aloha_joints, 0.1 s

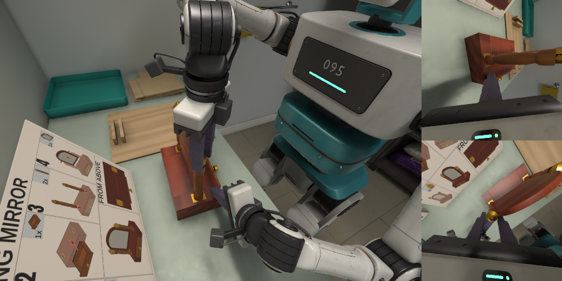R joints 110 12 -97 85 -71 90 -58, 452 -7 1036, 1 0 -100, -77 -64 -1, 36. L joints 19 18 -21 107 -109 88 37, 408 1 879, -1 -80 -60, -2 -60 80, 0. Torso joints 362. Base. Camera 576 244 1367, -35 -62 -70, -89 45 6
[0.337, 0.307, -0.367, 1.867, -1.897, 1.528, 0.651, 0.00, 1.918, 0.210, -1.685, 1.483, -1.236, 1.562, -1.011, 0.28, 0.362, 0.000, 0.000, 0.000]

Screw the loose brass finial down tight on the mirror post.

[0.336, 0.304, -0.381, 1.854, -1.920, 1.526, 0.650, 0.00, 1.927, 0.200, -1.704, 1.459, -1.215, 1.556, -0.791, 0.19, 0.362, 0.000, 0.000, 0.000]
